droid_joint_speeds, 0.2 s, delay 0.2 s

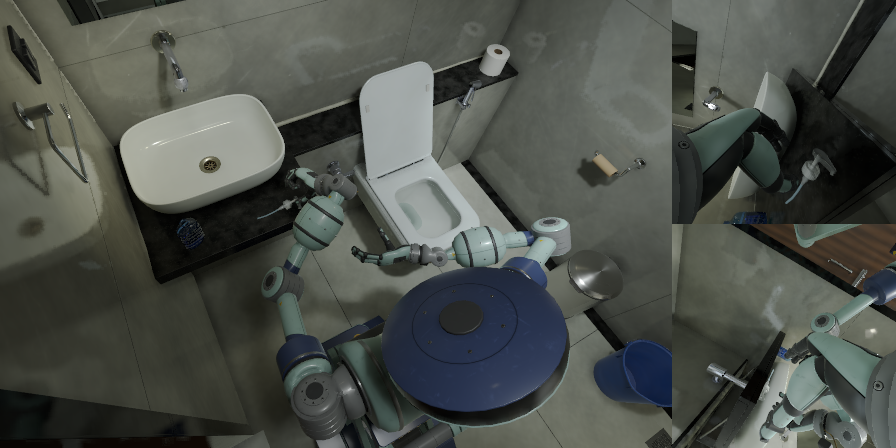R joints 47 74 -90 138 -74 -20 41, 420 -132 4, 95 27 -14, -28 96 -1, 96, tips 15 -12 123, 21 106 124, 4 106 125, -13 107 122. L joints 63 -4 -54 80 -9 -109 30, 645 21 79, 16 55 -82, -98 1 -18, 45, tips 15 -17 124, 24 -77 125, 6 -77 125, -10 -40 66. Torso joints 328. Camera 17 265 1094, 40 -27 -87, -46 -88 6

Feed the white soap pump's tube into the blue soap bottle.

[0.02, 0.00, 0.00, 0.01, 0.04, 0.01, -0.03, 0.00, 0.000, 0.000, 0.000, 0.000, 0.000, 0.000, 0.000, 0.000, 0.000, 0.000, 0.000, 0.000, 0.19, -0.14, -0.22, -0.51, 0.17, -0.03, 0.09, 0.53, 0.000, 0.000, 0.000, 0.000, 0.000, 0.000, 0.000, 0.000, 0.000, 0.000, 0.000, 0.000, -0.005]
